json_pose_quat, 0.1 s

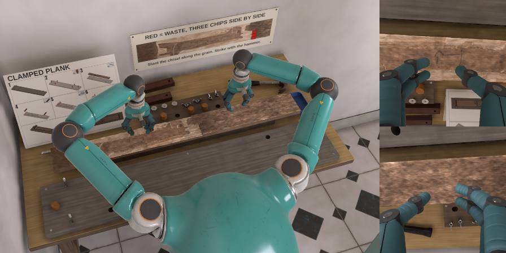R 526 -229 102, 0 0 -100, 0 100 0, 39, tips 0 -29 145, 12 28 147, -12 28 147. L 517 168 97, -1 1 -100, 0 100 1, 40, tips 0 29 146, 12 -28 146, -12 -28 147. Base. Camera -540 304 1376, 61 -19 -77, -30 -95 0
{"right": {"position": [0.526, -0.229, 0.102], "rotation": [0.002, -0.001, -1.000, 0.002], "gripper": 0.039, "thumb": [0.000, -0.029, 0.145], "index": [0.012, 0.028, 0.147], "middle": [-0.012, 0.028, 0.147]}, "left": {"position": [0.517, 0.168, 0.097], "rotation": [0.005, 0.002, -1.000, -0.006], "gripper": 0.040, "thumb": [0.000, 0.029, 0.146], "index": [0.012, -0.028, 0.146], "middle": [-0.012, -0.028, 0.147]}, "base": [0.000, 0.000, 0.000]}

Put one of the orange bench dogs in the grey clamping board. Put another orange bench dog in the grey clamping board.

{"right": {"position": [0.553, -0.193, 0.100], "rotation": [-0.003, -0.001, -1.000, 0.005], "gripper": 0.040, "middle": [-0.012, 0.028, 0.146]}, "left": {"position": [0.541, 0.122, 0.097], "rotation": [0.002, 0.001, -1.000, -0.004], "gripper": 0.039}}
